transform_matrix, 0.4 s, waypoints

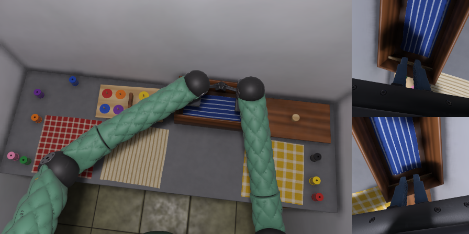R 781 -358 171, 20 -3 -98, 97 -14 21, 14. L 805 -186 171, 21 -3 -98, -97 14 -21, 14. Camera 363 -103 1288, 30 -1 -95, -2 -100 1
right matrix: 0.140 0.969 0.205 0.781 0.990 -0.136 -0.030 -0.358 -0.001 0.207 -0.978 0.171; gripper: 0.014
left matrix: -0.147 -0.968 0.205 0.805 -0.989 0.144 -0.032 -0.186 0.001 -0.208 -0.978 0.171; gripper: 0.014

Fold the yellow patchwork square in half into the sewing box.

right matrix: 0.140 0.971 0.195 0.744 0.990 -0.137 -0.028 -0.363 -0.001 0.197 -0.980 0.174; gripper: 0.045
left matrix: -0.139 -0.971 0.196 0.770 -0.990 0.136 -0.029 -0.187 0.002 -0.198 -0.980 0.174; gripper: 0.047
